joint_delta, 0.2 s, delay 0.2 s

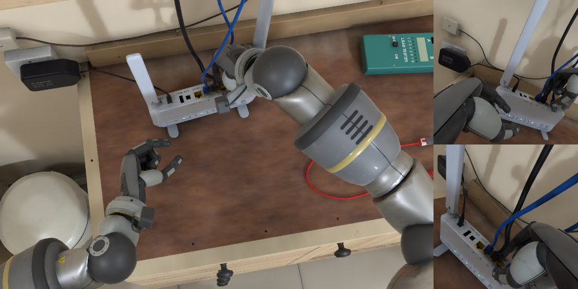R joints 87 45 -61 90 68 -67 26, 713 -182 100, -10 14 -99, 96 28 -6, 9, tips 13 24 104, 13 55 105, 5 37 64, -8 33 57, -18 33 49. L joints 67 27 -72 119 -6 -66 138, 613 -79 94, 40 -81 -42, -89 -45 0, 10, tips 12 -24 105, 13 -55 106, 5 -36 62, -8 -34 55, -18 -32 50. Torso joints 193. Camera 366 -114 916, 29 -5 -96, -17 -99 0

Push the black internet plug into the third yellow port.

R448575535607476525668502t500498500i500502500m500499498r500501500l500500500 L498500499498499502501500t500500500i500499500m500500500l500500500
